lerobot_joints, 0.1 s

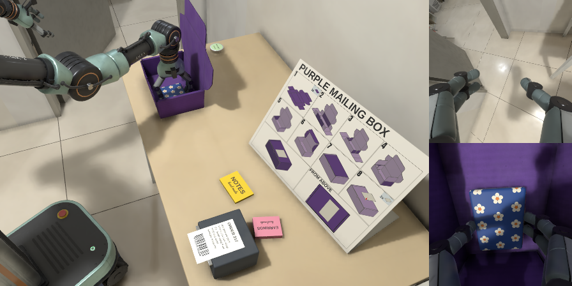R joints 45 -7 43 -6 -87 31, 635 -170 821, 2 -1 -100, 90 -44 2, 75, tips 0 -48 146, 12 44 147, -12 44 146. L joints -13 32 126 4 -74 95, 484 385 926, 63 26 -73, -9 -91 -40, 66, tips 0 42 145, 12 -41 147, -12 -41 146. Torso joints 752. Base. Camera 66 -905 1623, 47 45 -76, 69 -73 -1
{"right_j1.pos": 44.8, "right_j2.pos": -7.0, "right_j3.pos": 43.2, "right_j4.pos": -5.6, "right_j5.pos": -87.2, "right_j6.pos": 31.2, "right_grip.pos": 59, "right_thumb_x.pos": 0.0, "right_thumb_y.pos": -47.8, "right_thumb_z.pos": 145.6, "right_index_x.pos": 11.5, "right_index_y.pos": 44.1, "right_index_z.pos": 146.5, "right_middle_x.pos": -11.5, "right_middle_y.pos": 44.0, "right_middle_z.pos": 146.5, "left_j1.pos": -13.2, "left_j2.pos": 31.6, "left_j3.pos": 125.8, "left_j4.pos": 4.3, "left_j5.pos": -74.5, "left_j6.pos": 94.6, "left_grip.pos": 52, "left_thumb_x.pos": 0.0, "left_thumb_y.pos": 41.8, "left_thumb_z.pos": 145.1, "left_index_x.pos": 11.5, "left_index_y.pos": -41.4, "left_index_z.pos": 146.7, "left_middle_x.pos": -11.5, "left_middle_y.pos": -41.4, "left_middle_z.pos": 146.4, "t1.pos": 751.5, "forward.pos": 0.0, "left.pos": 0.0, "turn_left.pos": 0.0}

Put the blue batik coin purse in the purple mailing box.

{"right_j1.pos": 44.8, "right_j2.pos": -7.0, "right_j3.pos": 43.3, "right_j4.pos": -5.6, "right_j5.pos": -87.2, "right_j6.pos": 31.1, "right_grip.pos": 62, "right_thumb_x.pos": 0.0, "right_thumb_y.pos": -50.6, "right_thumb_z.pos": 145.6, "right_index_x.pos": 11.5, "right_index_y.pos": 46.0, "right_index_z.pos": 146.7, "right_middle_x.pos": -11.5, "right_middle_y.pos": 45.9, "right_middle_z.pos": 146.6, "left_j1.pos": -13.1, "left_j2.pos": 31.6, "left_j3.pos": 125.8, "left_j4.pos": 4.3, "left_j5.pos": -74.5, "left_j6.pos": 94.6, "left_grip.pos": 52, "left_thumb_x.pos": 0.0, "left_thumb_y.pos": 42.1, "left_thumb_z.pos": 144.9, "left_index_x.pos": 11.5, "left_index_y.pos": -42.0, "left_index_z.pos": 146.1, "left_middle_x.pos": -11.5, "left_middle_y.pos": -41.0, "left_middle_z.pos": 146.3, "t1.pos": 751.5, "forward.pos": 0.3, "left.pos": 0.0, "turn_left.pos": 0.0}
